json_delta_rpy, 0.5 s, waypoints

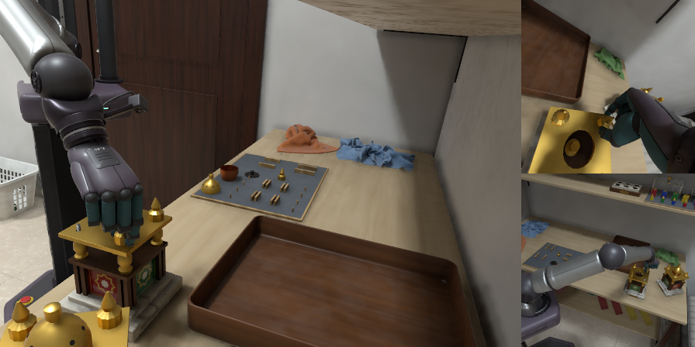R 760 -8 172, 1 0 -100, 97 26 1, 11, tips 14 28 124, 16 64 126, 7 45 69, -10 42 62, -21 41 56. Camera 1263 -112 472, -77 52 -37, 53 84 8

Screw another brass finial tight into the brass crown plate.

{"arm": {"position": {"x": -0.3, "y": 0.3, "z": 0.0}, "grip": 0.10, "thumb": {"thumb_x": -14.4, "thumb_y": 1.6, "thumb_z": -0.8}, "index": {"index_x": 13.1, "index_y": -2.7, "index_z": -0.8}, "middle": {"middle_x": 0.0, "middle_y": -0.1, "middle_z": -0.8}, "ring": {"ring_x": 0.0, "ring_y": -0.1, "ring_z": 0.1}, "little": {"little_x": 0.4, "little_y": 0.0, "little_z": 0.1}}}
